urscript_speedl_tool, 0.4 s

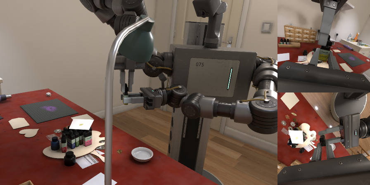R -30 226 747, 1 100 1, 95 -2 30, 15. L -34 269 760, -95 0 -31, -31 0 95, 27. Camera 430, 2 30 95, 100 -6 0

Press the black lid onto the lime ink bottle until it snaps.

speedl(in_tool([0.001, 0.002, -0.012, 0.00, 0.00, 0.00]), a=5) # right
rq_move(255) # right
speedl(in_tool([0.000, 0.000, -0.001, 0.00, 0.00, 0.00]), a=5) # left
rq_move(255) # left
